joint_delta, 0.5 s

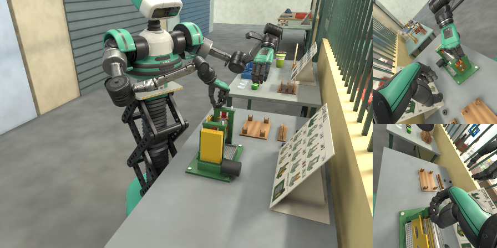R joints 70 28 -66 104 81 -71 -14, 419 57 228, -1 0 -100, 13 99 0, 19, tips 8 29 124, 25 62 125, 7 65 125, -10 41 57, -22 41 52. L joints 57 40 -20 93 83 -102 -34, 498 224 330, -1 0 -100, -36 93 1, 40, tips 15 -19 124, 21 -74 126, 4 -74 125, -13 -75 122, -27 -77 110. Torso joints 314. Base. Camera 1243 -783 706, -70 56 -44, 63 78 -1

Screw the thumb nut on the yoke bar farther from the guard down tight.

R505519484545423519651485t517531488i496484494m499483492r500502498l500500500 L500499499500499500500501t500500500r500500500l500500500 B500500500
